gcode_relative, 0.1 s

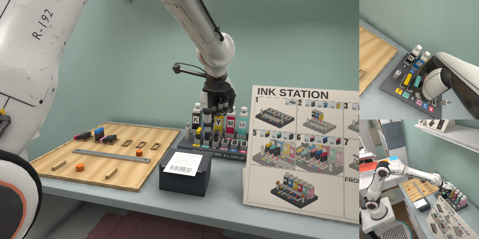R 724 -167 93, -1 1 -100, 100 -4 -1, 22, tips 22 37 176, 21 95 178, 9 64 90, -14 61 80, -31 59 73. Base. Camera -72 -251 347, 93 23 -28, 24 -97 2

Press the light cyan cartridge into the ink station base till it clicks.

G91 G1 X-0.4 Y-0.4 Z-3.3 A0.0 B0.0 C0.0 S7.1
M100 (thumb) 0.4 1.6 0.0
M100 (index) 0.2 -1.5 -0.1
M100 (ring) 0.2 0.7 -0.9
M100 (little) -0.7 0.3 -1.3
